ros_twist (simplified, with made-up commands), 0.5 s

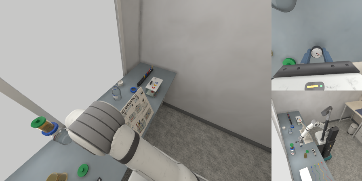R -14 570 52, 0 1 -100, 100 3 0, 39. Base. Head 33 46. Camera -9 193 755, 59 37 -72, 54 -84 0

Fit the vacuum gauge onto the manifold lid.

twist: {linear: {x: 0.117, y: 0.075, z: 0.138}, angular: {x: 0.01, y: -0.01, z: 0.07}}
gripper: {position: 0.037}
cmd_vel: {linear: {x: 0.000, y: 0.000}, angular: {z: 0.000}}
head: {pan: 0.00, tilt: 0.00}
